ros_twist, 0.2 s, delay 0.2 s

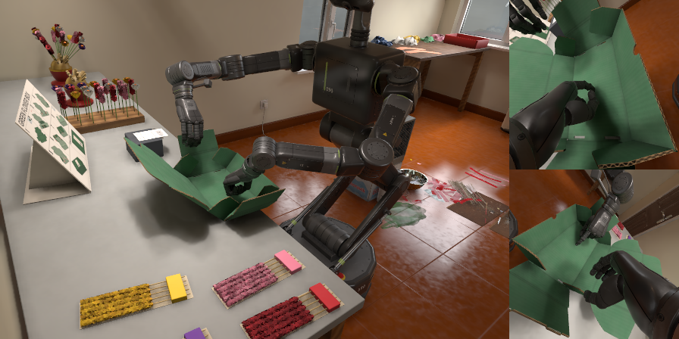R 624 -133 908, 14 -6 -99, -1 100 -6, 33, tips 15 23 124, 21 71 125, 4 71 125, -12 72 122, -27 74 109. L 563 92 777, -4 10 -99, -32 94 11, 0, tips 33 -78 95, 29 -110 121, 6 -40 64, -9 -38 59, -21 -37 55. Base. Camera 1107 875 1439, -52 -69 -50, -82 57 6

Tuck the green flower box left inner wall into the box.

right_twist: {linear: {x: 0.013, y: -0.004, z: -0.089}, angular: {x: 0.00, y: 0.00, z: 0.00}}
right_gripper: {position: 0.034}
right_thumb: {thumb_x: 0.000, thumb_y: 0.000, thumb_z: 0.000}
right_index: {index_x: 0.000, index_y: 0.000, index_z: 0.000}
right_middle: {middle_x: 0.000, middle_y: 0.000, middle_z: 0.000}
right_ring: {ring_x: 0.000, ring_y: 0.000, ring_z: 0.000}
right_little: {little_x: 0.000, little_y: 0.000, little_z: 0.000}
left_twist: {linear: {x: 0.000, y: 0.000, z: 0.000}, angular: {x: 0.00, y: 0.00, z: 0.00}}
left_gripper: {position: 0.000}
left_thumb: {thumb_x: 0.000, thumb_y: 0.000, thumb_z: 0.000}
left_index: {index_x: 0.000, index_y: 0.000, index_z: 0.000}
left_middle: {middle_x: 0.000, middle_y: 0.000, middle_z: 0.000}
left_ring: {ring_x: 0.000, ring_y: 0.000, ring_z: 0.000}
left_little: {little_x: 0.000, little_y: 0.000, little_z: 0.000}
cmd_vel: {linear: {x: 0.000, y: 0.000}, angular: {z: 0.00}}
